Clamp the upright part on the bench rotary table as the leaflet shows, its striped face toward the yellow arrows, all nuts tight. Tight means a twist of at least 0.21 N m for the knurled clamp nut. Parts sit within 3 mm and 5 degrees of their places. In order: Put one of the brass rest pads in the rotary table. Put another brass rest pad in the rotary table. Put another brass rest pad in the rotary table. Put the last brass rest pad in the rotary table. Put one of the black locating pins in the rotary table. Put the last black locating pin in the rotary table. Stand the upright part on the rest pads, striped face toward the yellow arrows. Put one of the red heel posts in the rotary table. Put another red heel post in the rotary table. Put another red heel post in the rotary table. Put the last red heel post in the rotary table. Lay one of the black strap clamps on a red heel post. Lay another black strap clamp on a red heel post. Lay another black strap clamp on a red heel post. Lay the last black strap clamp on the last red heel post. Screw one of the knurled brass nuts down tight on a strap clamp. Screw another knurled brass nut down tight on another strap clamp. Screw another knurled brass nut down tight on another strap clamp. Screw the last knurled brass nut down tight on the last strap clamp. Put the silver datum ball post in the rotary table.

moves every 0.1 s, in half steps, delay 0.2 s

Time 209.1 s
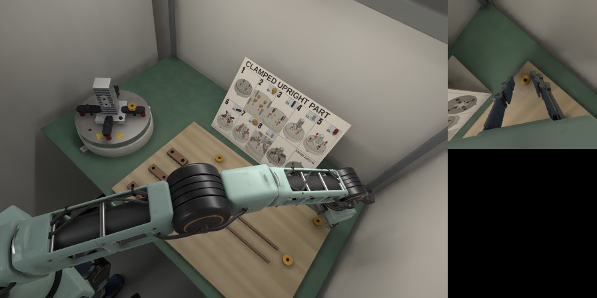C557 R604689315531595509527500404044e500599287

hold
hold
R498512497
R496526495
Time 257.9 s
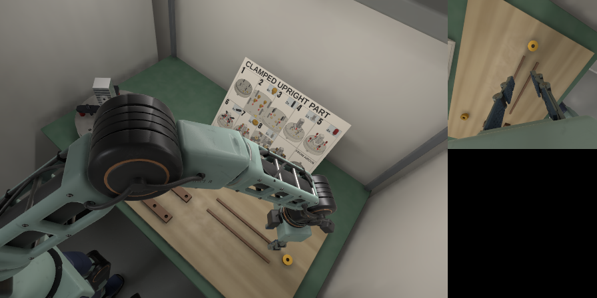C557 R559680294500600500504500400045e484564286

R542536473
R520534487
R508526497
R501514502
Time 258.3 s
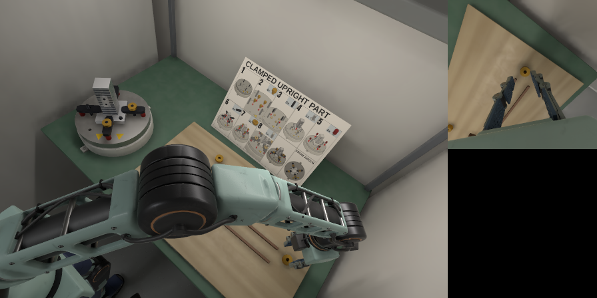C557 R573687285501600500514500401045e494577280

hold
R500502500500500500500
R500500500
hold
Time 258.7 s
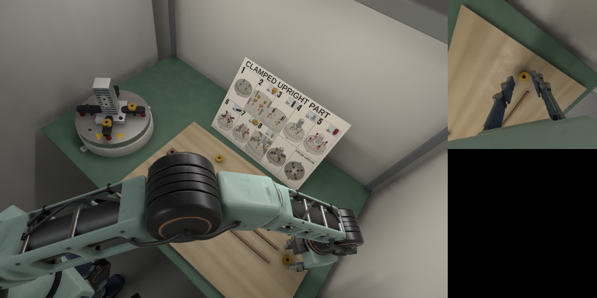C557 R574691284501600500514500401045e496580280

hold
hold
R496512498
R492524493
R495524494
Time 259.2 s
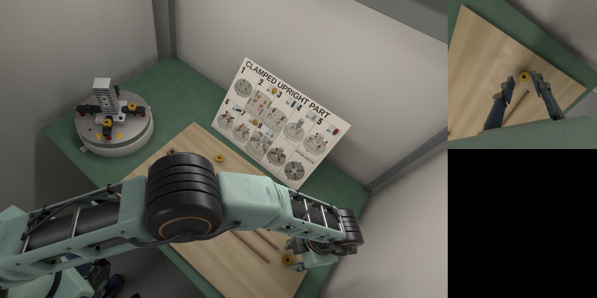C557 R574691284501600500514500401045e496580280

R499520498
R500514500
R500508500
R500504500
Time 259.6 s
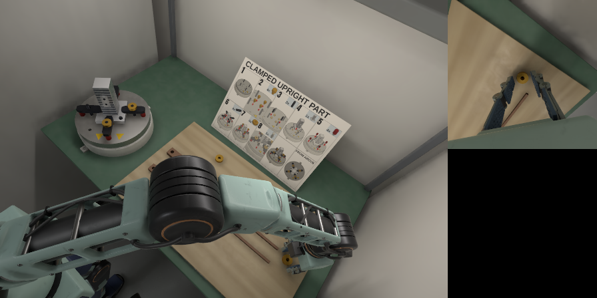C557 R573696283501600500514500401045e496581279

hold
hold
hold
hold
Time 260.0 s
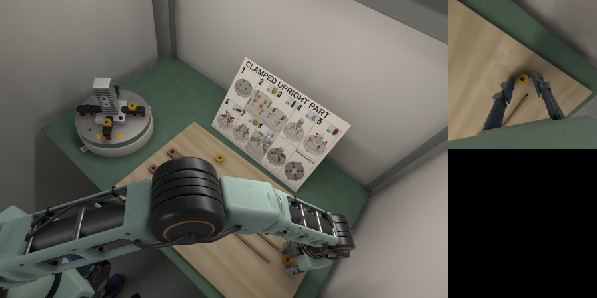C557 R573697283501600500514500401045e497582279

R500500500500500500460
R500500500500500500460
R500500500500500500460
R500500500500500500465
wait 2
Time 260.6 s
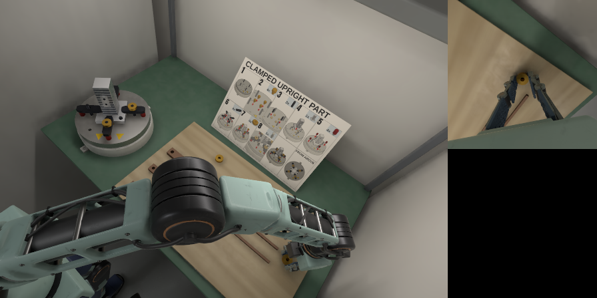C557 R573697283501600500514500401029e497582279

R500490500
R500474500
R492462509500492500500
R477460526500480500500
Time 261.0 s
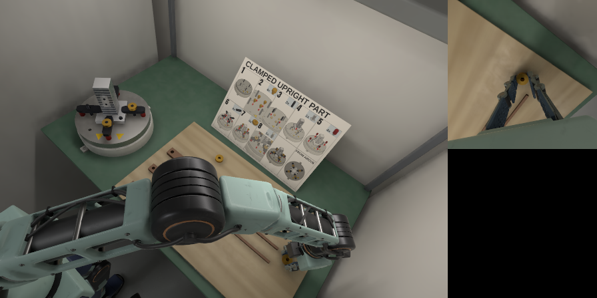C557 R573696283501600500514500401029e497582279

R457462543500466500500
R434464556498448501500
R415470560498436501500
R402474563500430503500
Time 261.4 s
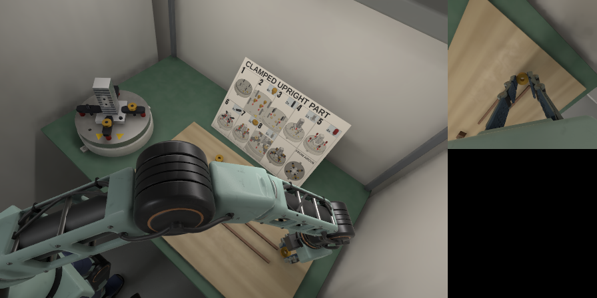C557 R568688289502600500529500404029e492573281

R395476561500428503500
R393478557500428503500
R392480556500428503500
R392482553500428503500
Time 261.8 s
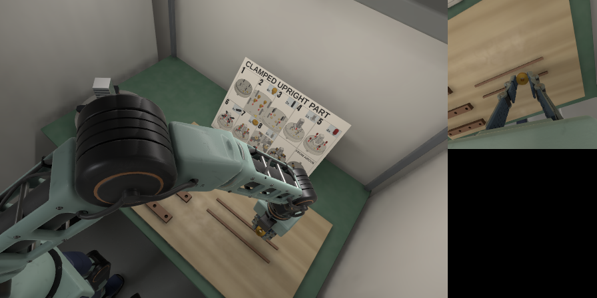C557 R547682302502600500573499431029e479558283

R389482550500428503500
R389482550500428503500
R388484548501428502500
R387484550500428503500
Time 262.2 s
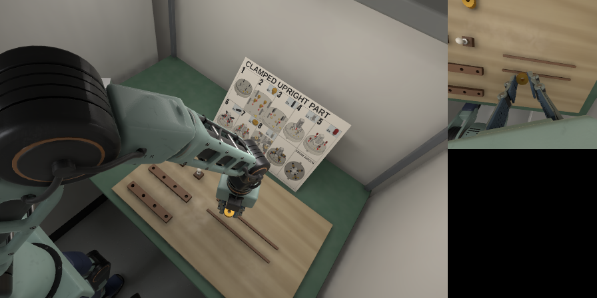C557 R523678314502600500598498481029e467547283

R388484548500428503500
R388484548500428503500
R388484548501428502500
R389484550501428502500
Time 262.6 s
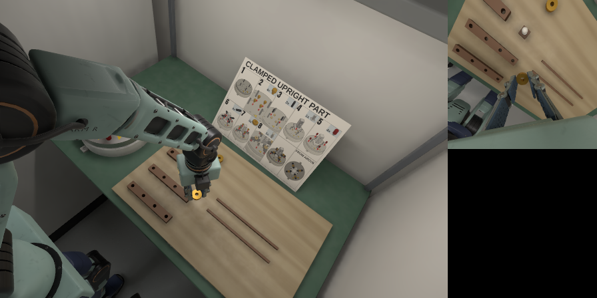C557 R498674325501600500593499536029e455540283

R391486551500428503500
R391486551500428503500
R390484554500428503500
R393484555501430502500
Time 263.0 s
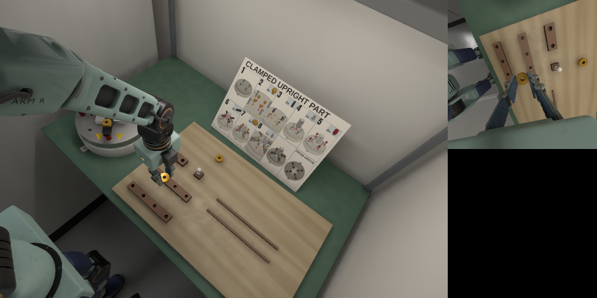C557 R473671336501600501560499580029e446536283

R394484559501428502500
R395484561501428502500
R397486567500428500500
R400486570500428500500
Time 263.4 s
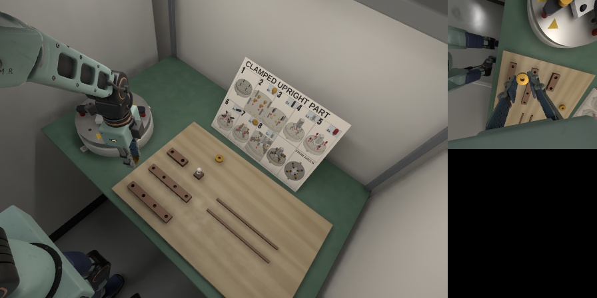C557 R449668348501600501509499600029e440535287

R402484573500428503500
R406484575500430503500
R409486582501428502500
R416488590501428502500
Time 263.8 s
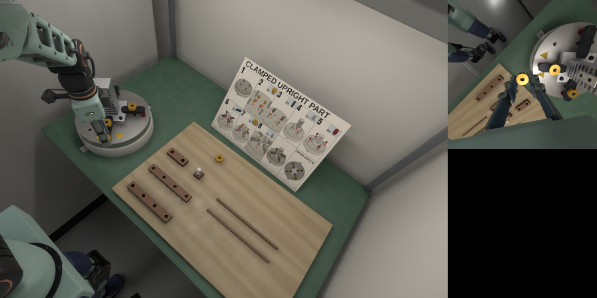C557 R426664363501600500455500589029e440538297

R428490591501432502500
R444492588503438500500
R461498581503452500500
R477504571503470500500
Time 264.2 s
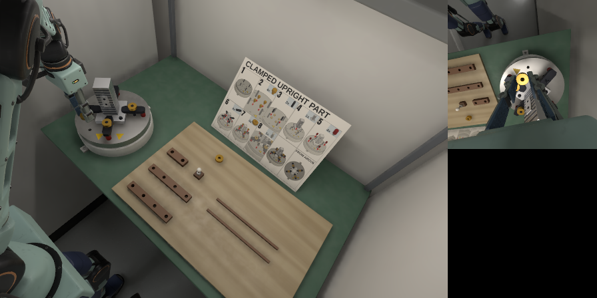C557 R407661382500600500415500552029e441549313

R492514552503486500500
R501522527
R505524509
R503520500501500502500
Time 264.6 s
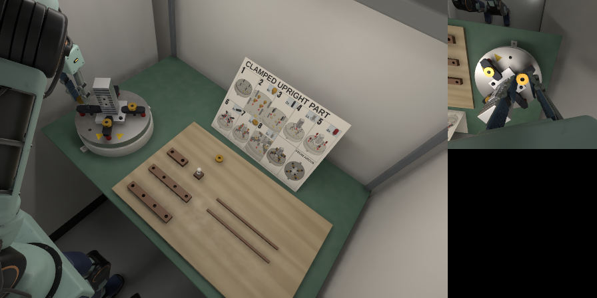C557 R402662397500600500404500529029e440559325

R500512500
R501506502
hold
hold
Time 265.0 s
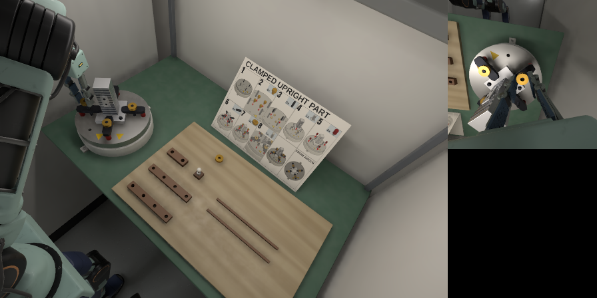C557 R402667398500600501404499529029e441561327

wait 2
R500500500
R498504501
R500506503
R500508503
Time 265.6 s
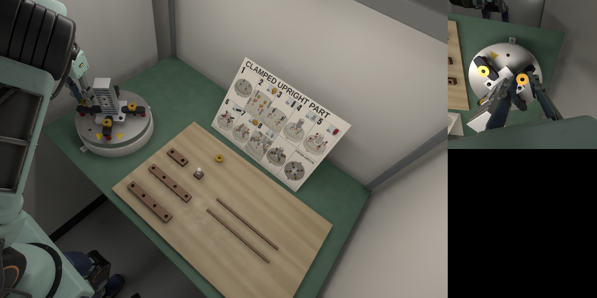C557 R402667399500600501404499529029e441561327

R500510500
R500512500
R500512500
R500510500
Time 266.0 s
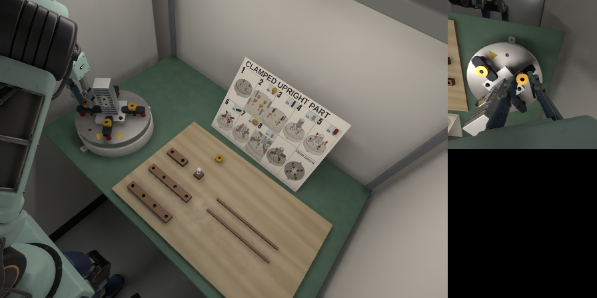C557 R402669399500600501404499529029e441562328

R500508500
hold
hold
R500500500
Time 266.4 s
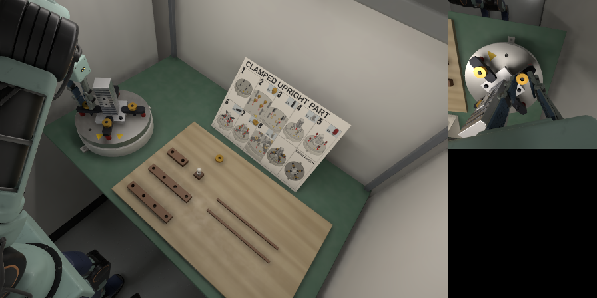C557 R402671399500600501404499529029e441563329

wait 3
R500502500500522500500
R500502500500546500500
R500504500500570500500
R500504500500590500500
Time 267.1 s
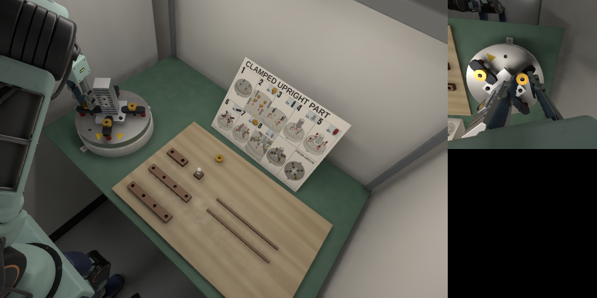C557 R402671399500600501408499540028e440562329

R500504500500600500500
R500504500500602500500
R500504500500602500500
R500504500500602500500
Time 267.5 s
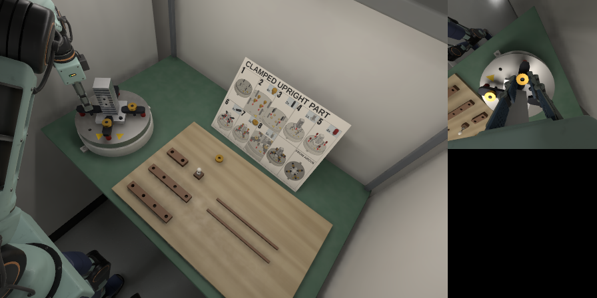C557 R402671399500600502453498589028e435559328

R500504500500600500500
R500504497500602500500
R500504497498602501500
R500504497497602500500
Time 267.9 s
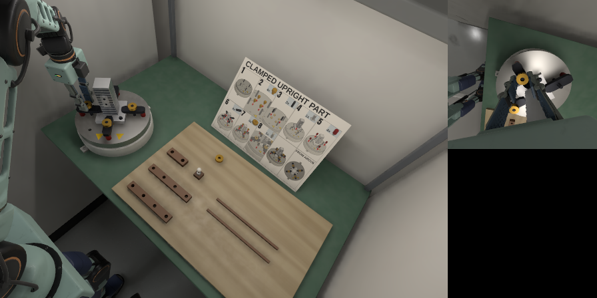C557 R402671399500600502529498596028e428557327

R499502498499602498500
R499502498499600498500
R499502498500598500500
R499502498500600500500
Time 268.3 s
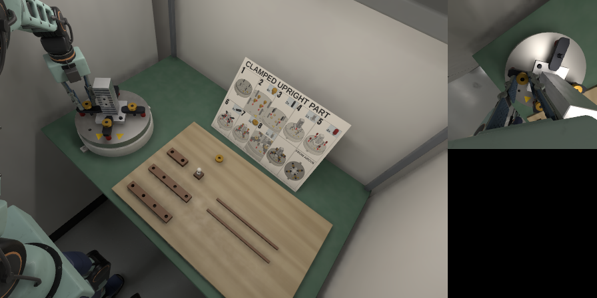C557 R402671399500600501588499548028e421555326

R499502498500602500500
R499502498500602500500
R499502498500602500500
R499502498500602500500
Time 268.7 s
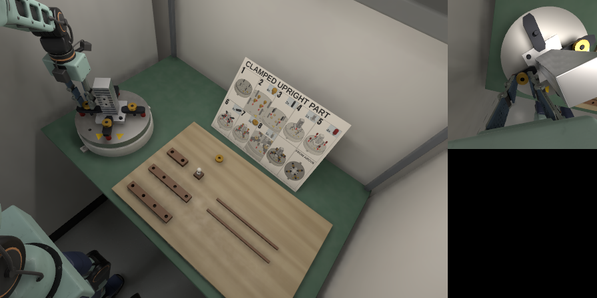C557 R402671399500600501597500474028e415554325

R499502498500598500500
R499502498500600500500
R499502498500600500500
R499502498500602500500
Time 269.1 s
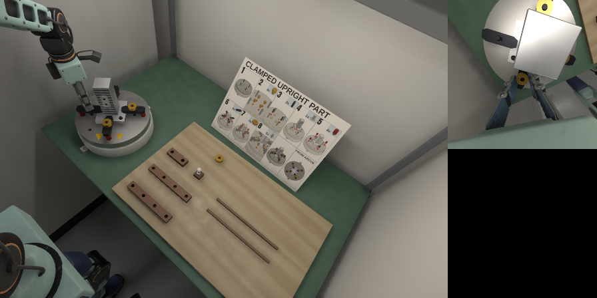C557 R402671399500600501551501414028e408554325

R499502498500602500500
R499502498500600500500
R499502498500600500500
R499502498500600500500
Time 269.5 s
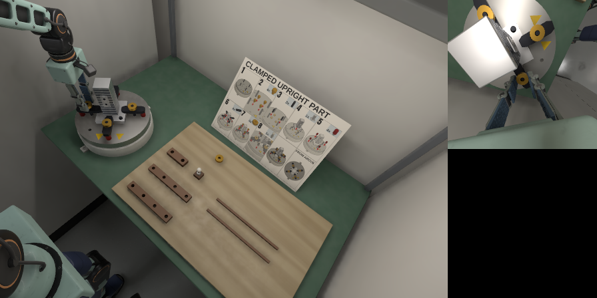C557 R402671399500600501476501403028e402554324

R497502500500602500500
R497502500500594500500
R498502501500558500500
R498502501500520500500
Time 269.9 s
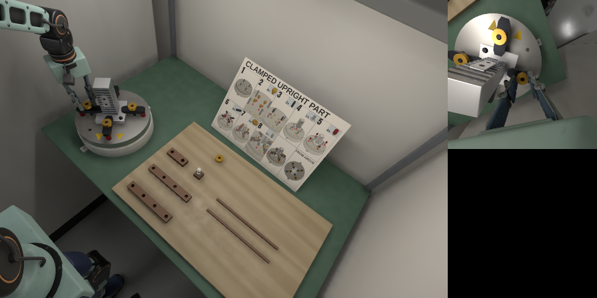C557 R402671399500600501416500446028e396556324

hold
hold
R500502500500478500510
R500502500500452500500
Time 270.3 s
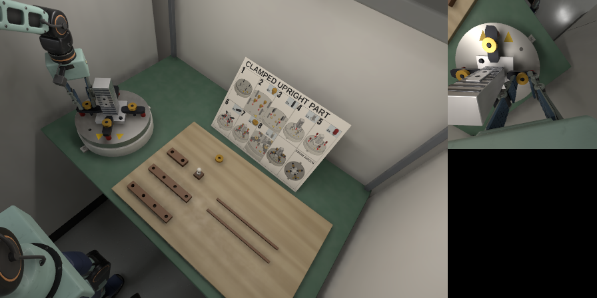C557 R402671399500600501408500462028e393556324

R500502500500426500500
R500500500500408500500
R500498500500398500500
R501500502500398500500
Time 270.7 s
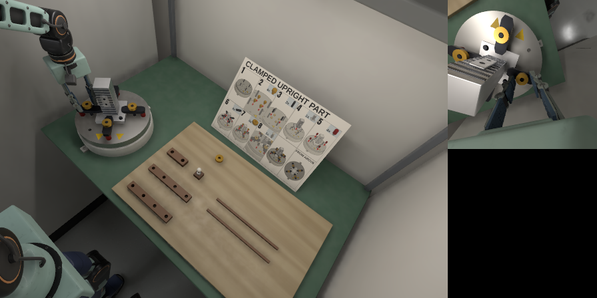C557 R402672399500600501432500427039e396556324

R501500502500398500500
R500500500500400500500
R500500500500398500500
R500500500500398500500
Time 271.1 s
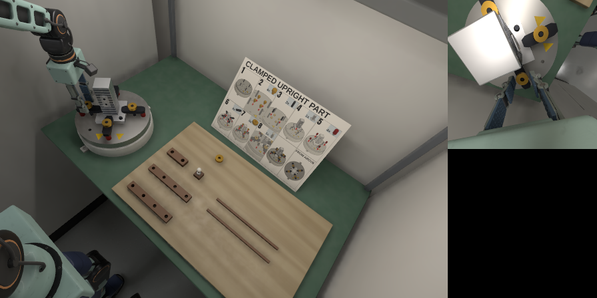C557 R402672399500600501503501400039e402555324

R500500500500398500500
R500500500498400501500
R500500500498398501500
R500500500500398500500
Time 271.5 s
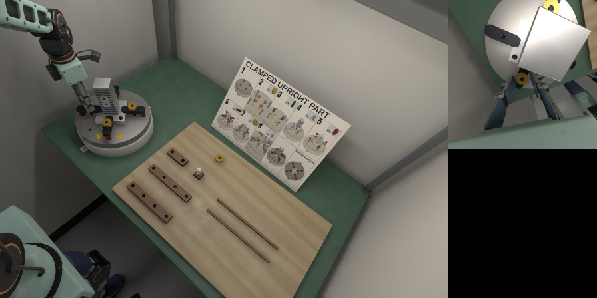C557 R402671399500600501573501431039e409554325

R500500500500398500500
R500500500500400500500
R500500500500398500500
R500500500500398500500
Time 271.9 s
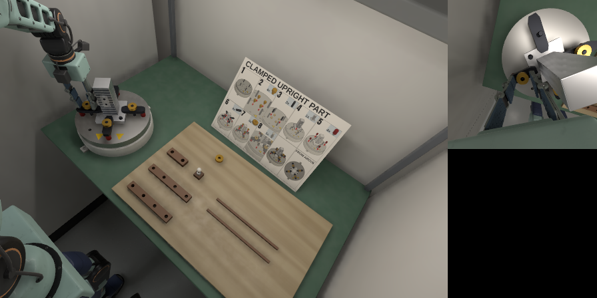C557 R402671399500600501600500502039e416554326

R502500499500398500500
R502502499497396500500
R500502500497398500500
R498500501500400500500
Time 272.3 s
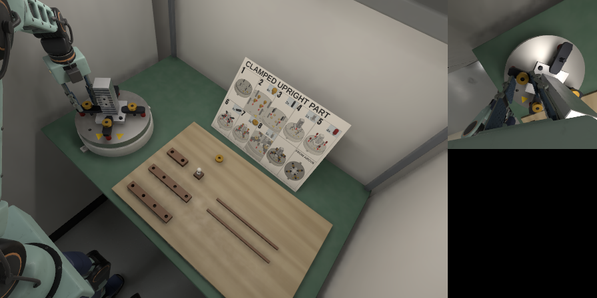C557 R402671399500600501569499572039e422555326

R500500500500400500500
R500500500500398500500
R501500502500398500500
R500500500500398500500
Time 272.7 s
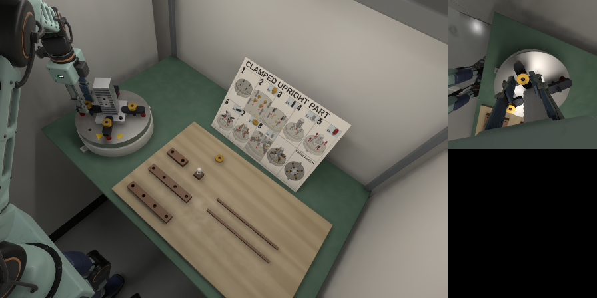C557 R402672399500600501499499600039e429558327

R499500498500400500500
R500500500500406500500
R500500500498440501500
hold
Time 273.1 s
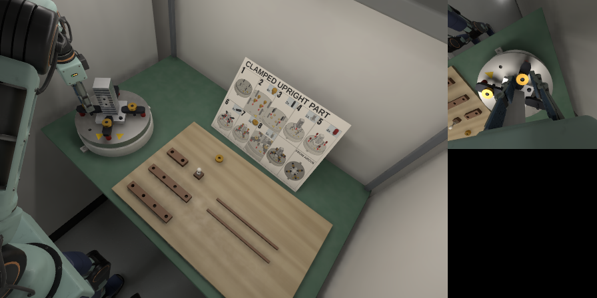C557 R402671399500600501429499571039e435560328

R500500500500498500500
hold
R500500500500504500480
R500500500500522500500
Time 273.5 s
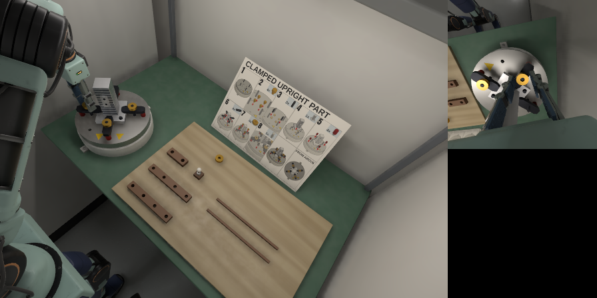C557 R402671399500600501418500557039e438562329

R500500500500546500500
R500500500500572500500
R500500500500592500500
R500500500500600500500
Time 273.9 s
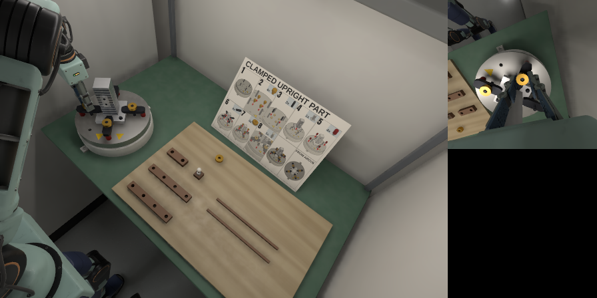C557 R402671399500600501435499576029e436561328

R502500499502600499500
R502500499500602500500
R502500499500602500500
R500500497499602498500
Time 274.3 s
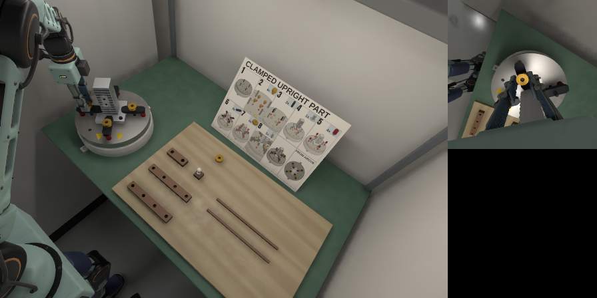C557 R402671399500600501505499600028e430558327

R500500497499602498500
R500500497499602498500
R500500497500602500500
R500500497500602500500
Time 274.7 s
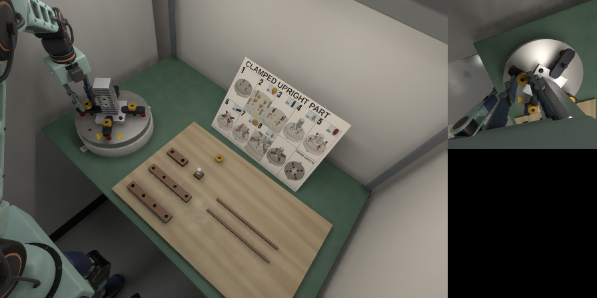C557 R402672399500600501574499567028e423556326

R500500497499602498500
R499500498499602498500
R499500498500600500500
R499500498500602500500
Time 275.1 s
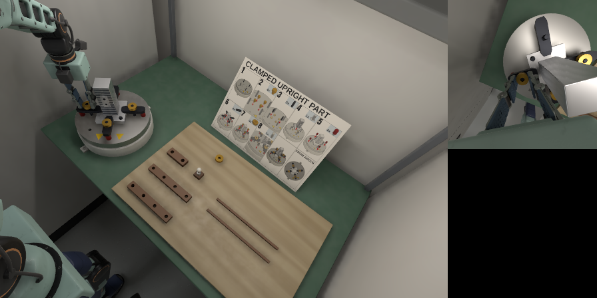C557 R402672399500600501600500495028e416554326

R499500498500602500500
R499500498500602500500
R499500498500600500500
R499500498500600500500
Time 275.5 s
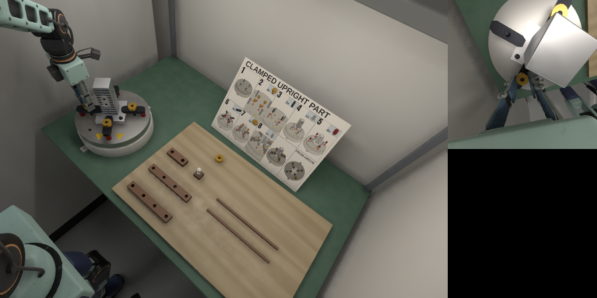C557 R402672399500600501567501426028e410554325

R499500498500602500500
R499500498500604500500
R499500498500604500500
R497500500500602500500
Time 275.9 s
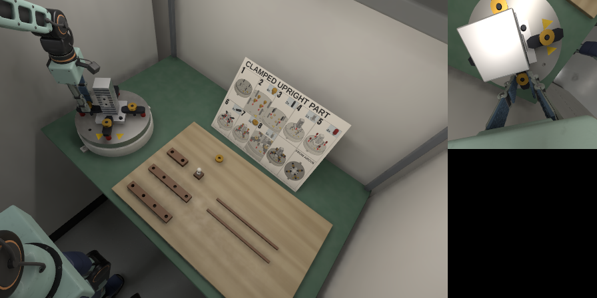C557 R402672399500600501496501400028e403554325

R497500500500600500500
R497500500500602500500
R497500500500594500500
R497500500500558500500
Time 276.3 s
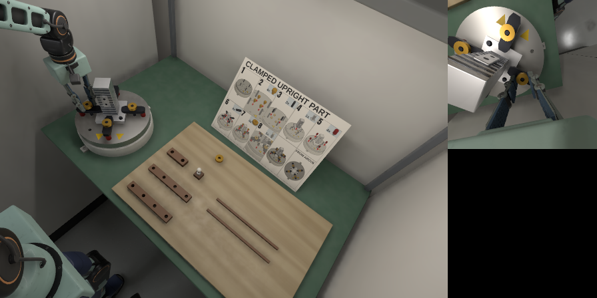C557 R402672399500600501427501432028e397556324

R497500500500520500500
hold
hold
R497500500500478500510
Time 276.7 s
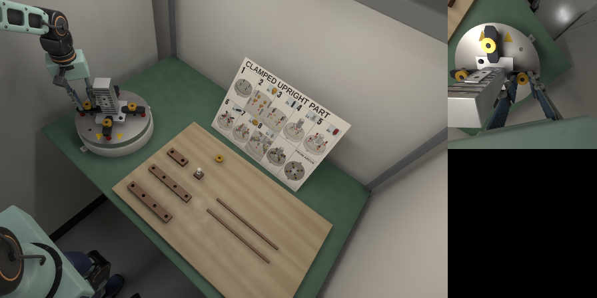C557 R402672399500600501407500463028e393557324

R497500500500452500500
R500500500500424500500
R503500500500404500500
R503500500500398500500
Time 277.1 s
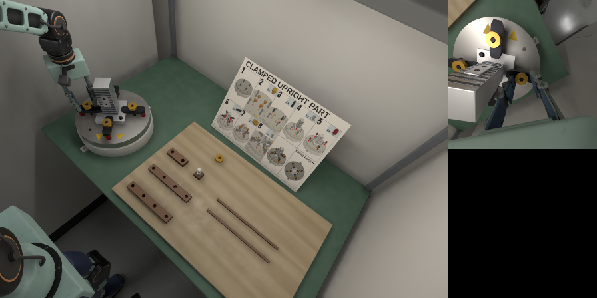C557 R402672399500600501419501441039e394556324

R500500500500398500500
R500500500500396500500
R503500500500394500500
R501500502500398500500
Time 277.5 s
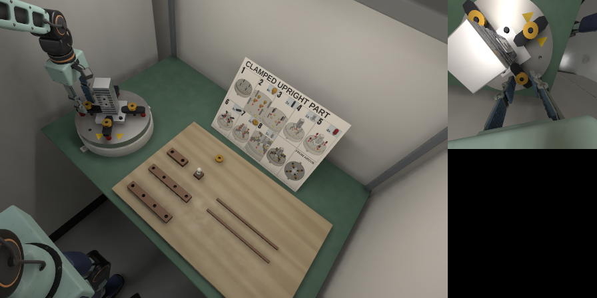C557 R402672399500600501484501401039e401555324

R500500500498396501500
R500498500498396501500
R500500500500396500500
R500500500500396500500
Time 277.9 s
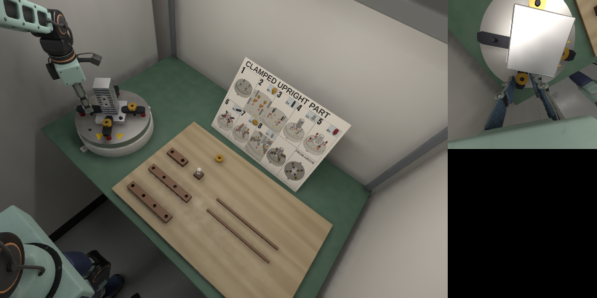C557 R402672399500600501560501420039e408554325

R500500500500398500500
R500500500500396500500
R500500500500396500500
R500500500500398500500
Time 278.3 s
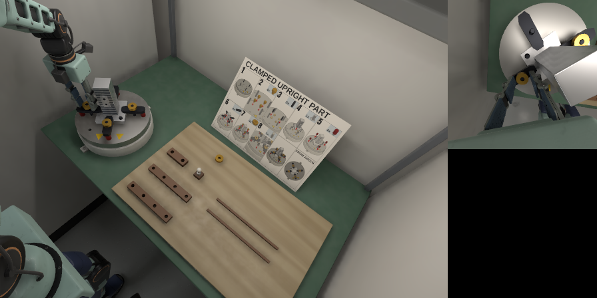C557 R402672399500600501599500486039e414554325

R500500500498398501500
R500502500497396500500
R500502500500396500500
R500500500500398500500
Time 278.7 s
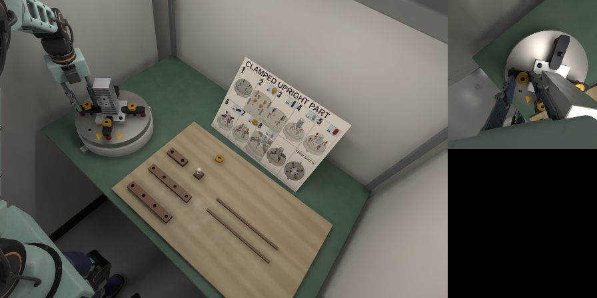C557 R402672399500600501579500561039e421555326

R500498500500396500500
R500500500500396500500
R500502500500396500500
R500500500500396500500
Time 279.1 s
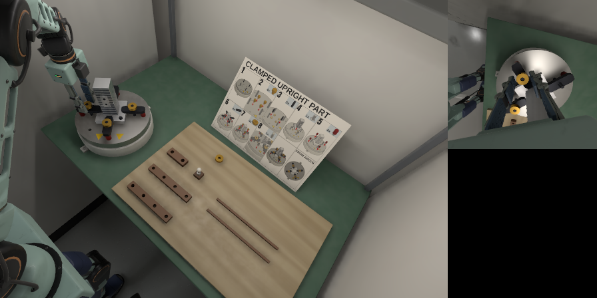C557 R402672399500600501512499599039e428557327

R500500500500398500500
R500500500500398500500
R500500500500402500500
R500500500500440500500
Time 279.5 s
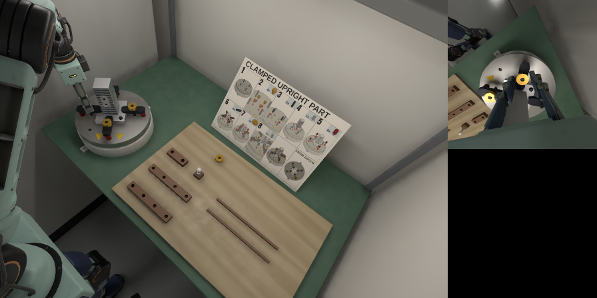C557 R402672399500600501437499578039e435560328

hold
R500502500500498500500
hold
R500500500500504500480
